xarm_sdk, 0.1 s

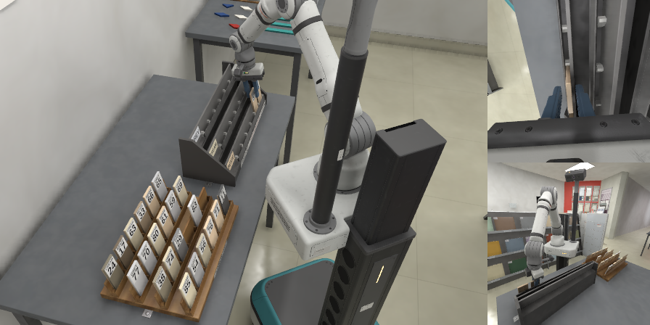R 586 63 119, -12 -17 -98, 58 79 -20, 22. Base. Camera -706 648 1113, 66 -28 -69, -38 -92 1
arm.set_servo_cartesian([586.4, 63.4, 118.7, -168.2, 0.1, 143.6])
arm.set_gripper_position(172)
base.move(0.0, 0.0, 0.0)

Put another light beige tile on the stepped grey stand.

arm.set_servo_cartesian([587.7, 66.2, 132.5, -168.2, 0.1, 143.6])
base.move(-0.1, 0.0, 0.0)
